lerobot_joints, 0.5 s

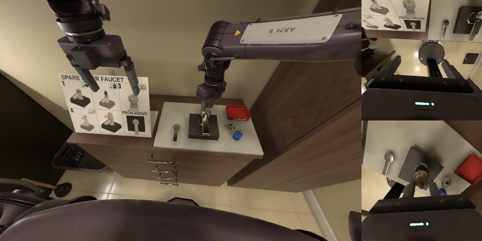R joints 124 10 -124 82 -69 37 -59, 537 -59 171, -1 0 -100, 61 -79 0, 34. L joints -8 146 40 112 -82 59 142, 383 226 356, 0 0 -100, 0 -100 0, 110. Torso joints 704. Base. Camera 131 10 559, 62 8 -78, 13 -99 0
{"right_j1.pos": 124.2, "right_j2.pos": 10.3, "right_j3.pos": -123.5, "right_j4.pos": 82.1, "right_j5.pos": -68.6, "right_j6.pos": 37.0, "right_j7.pos": -59.1, "right_grip.pos": 31, "left_j1.pos": -7.5, "left_j2.pos": 146.2, "left_j3.pos": 40.5, "left_j4.pos": 111.9, "left_j5.pos": -82.1, "left_j6.pos": 59.4, "left_j7.pos": 142.0, "left_grip.pos": 100, "t1.pos": 703.9, "forward.pos": 0.0, "left.pos": 0.0, "turn_left.pos": 0.0}

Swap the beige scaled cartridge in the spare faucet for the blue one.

{"right_j1.pos": 129.5, "right_j2.pos": 11.3, "right_j3.pos": -129.3, "right_j4.pos": 74.2, "right_j5.pos": -73.2, "right_j6.pos": 45.2, "right_j7.pos": -72.1, "right_grip.pos": 22, "left_j1.pos": -7.7, "left_j2.pos": 146.4, "left_j3.pos": 40.5, "left_j4.pos": 111.7, "left_j5.pos": -82.1, "left_j6.pos": 59.4, "left_j7.pos": 142.0, "left_grip.pos": 100, "t1.pos": 703.9, "forward.pos": 0.1, "left.pos": -0.2, "turn_left.pos": 0.0}
